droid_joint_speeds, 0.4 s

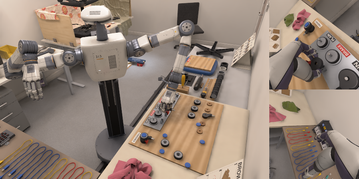R joints 26 86 18 130 91 -98 39, 379 -364 417, 0 0 -100, 100 0 0, 96, tips 15 -12 123, 21 106 124, 4 106 125, -13 107 122, -28 104 102. L joints -27 114 -21 128 -79 1 153, 354 330 87, 1 2 -100, -67 74 0, 32, tips 16 -23 124, 24 -70 125, 7 -69 125, -10 -42 56, -22 -42 51. Torso joints 730. Base. Camera 1268 -71 959, -80 17 -58, 25 97 -5

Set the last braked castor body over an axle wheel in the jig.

[-0.09, 0.03, 0.09, 0.01, 0.02, 0.02, 0.01, 0.00, 0.000, 0.000, 0.000, 0.000, 0.000, 0.000, 0.000, 0.000, 0.000, 0.000, 0.000, 0.000, 0.000, 0.000, 0.000, -0.41, 0.51, 0.05, 0.25, 0.63, -0.65, -0.36, 0.82, 0.000, 0.000, 0.000, 0.000, 0.000, 0.000, 0.000, 0.000, 0.000, 0.000, 0.000, 0.000, 0.000, 0.000, 0.000, 0.001, 0.000, 0.000, 0.000]
